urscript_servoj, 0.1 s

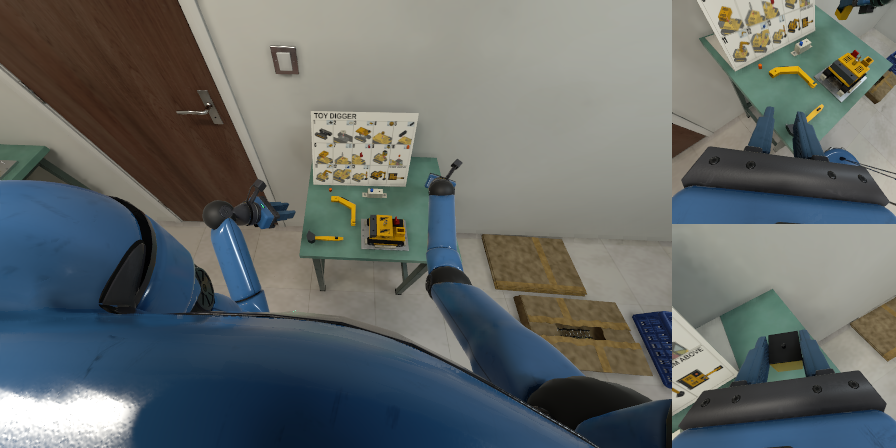R joints -3 31 60 -18 -38 -158, 791 -218 106, 81 -15 -57, -18 -98 0, 43. L joints 37 -8 129 47 -97 125, 440 283 183, 63 -44 -64, -57 -82 0, 29. Torso joints 676. Base. Camera 92 20 805, 48 13 -87, 27 -96 0
servoj([-0.0543, 0.5326, 1.0461, -0.3180, -0.6570, -2.7495]) # right
rq_move(138) # right
servoj([0.6394, -0.1461, 2.2524, 0.8228, -1.6926, 2.1782]) # left
rq_move(176) # left
set_torso([0.676])
set_base([0.000, 0.000, 0.0000])

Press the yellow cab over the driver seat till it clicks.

servoj([-0.0505, 0.5373, 1.0345, -0.3138, -0.6508, -2.7520]) # right
rq_move(166) # right
servoj([0.6299, -0.1465, 2.2544, 0.8164, -1.6883, 2.1837]) # left
set_base([-0.011, 0.018, -0.0245])
